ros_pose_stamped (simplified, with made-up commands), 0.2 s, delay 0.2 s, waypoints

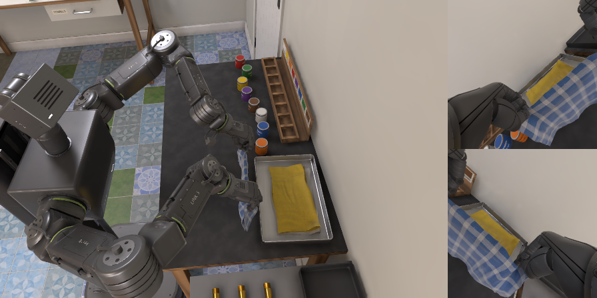R 543 -85 178, 8 0 -100, 100 -1 8, 0, tips 10 45 99, 18 38 104, 2 49 105, -10 38 102, -23 40 92. L 545 104 179, 7 0 -100, -100 1 -7, 0, tips 15 -40 101, 19 -49 105, 7 -45 105, -11 -41 102, -23 -42 92. Base. Camera 501 -534 998, -2 62 -79, 100 -3 -5
right_pose: {position: {x: 0.5433, y: -0.0847, z: 0.1776}, orientation: {x: 0.710, y: 0.703, z: 0.027, w: 0.027}}
right_gripper: {position: 0.0000}
right_thumb: {thumb_x: 0.0103, thumb_y: 0.0447, thumb_z: 0.0994}
right_index: {index_x: 0.0180, index_y: 0.0382, index_z: 0.1042}
right_middle: {middle_x: 0.0023, middle_y: 0.0494, middle_z: 0.1055}
right_ring: {ring_x: -0.0101, ring_y: 0.0383, ring_z: 0.1023}
right_little: {little_x: -0.0234, little_y: 0.0402, little_z: 0.0921}
left_pose: {position: {x: 0.5448, y: 0.1036, z: 0.1790}, orientation: {x: -0.702, y: 0.711, z: -0.026, w: 0.027}}
left_gripper: {position: 0.0000}
left_thumb: {thumb_x: 0.0154, thumb_y: -0.0401, thumb_z: 0.1009}
left_index: {index_x: 0.0191, index_y: -0.0494, index_z: 0.1050}
left_middle: {middle_x: 0.0073, middle_y: -0.0449, middle_z: 0.1053}
left_ring: {ring_x: -0.0106, ring_y: -0.0415, ring_z: 0.1021}
left_little: {little_x: -0.0234, little_y: -0.0425, little_z: 0.0916}
base: {forward: 0.0000, left: 0.0000, turn_left: 0.000}

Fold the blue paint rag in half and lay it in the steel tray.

right_pose: {position: {x: 0.5438, y: -0.0838, z: 0.1740}, orientation: {x: 0.711, y: 0.702, z: 0.028, w: 0.025}}
right_thumb: {thumb_x: 0.0184, thumb_y: 0.0693, thumb_z: 0.0812}
right_index: {index_x: 0.0138, index_y: 0.0156, index_z: 0.0903}
right_middle: {middle_x: 0.0045, middle_y: 0.0372, middle_z: 0.0988}
right_ring: {ring_x: -0.0105, ring_y: 0.0385, ring_z: 0.1021}
right_little: {little_x: -0.0233, little_y: 0.0402, little_z: 0.0921}
left_pose: {position: {x: 0.5453, y: 0.1045, z: 0.1743}, orientation: {x: -0.702, y: 0.711, z: -0.026, w: 0.027}}
left_thumb: {thumb_x: 0.0186, thumb_y: -0.0683, thumb_z: 0.0810}
left_index: {index_x: 0.0162, index_y: -0.0278, index_z: 0.0942}
left_middle: {middle_x: 0.0042, middle_y: -0.0330, middle_z: 0.0989}
left_ring: {ring_x: -0.0106, ring_y: -0.0414, ring_z: 0.1021}
left_little: {little_x: -0.0234, little_y: -0.0434, little_z: 0.0916}
base: {forward: 0.0000, left: -0.0001, turn_left: 0.000}
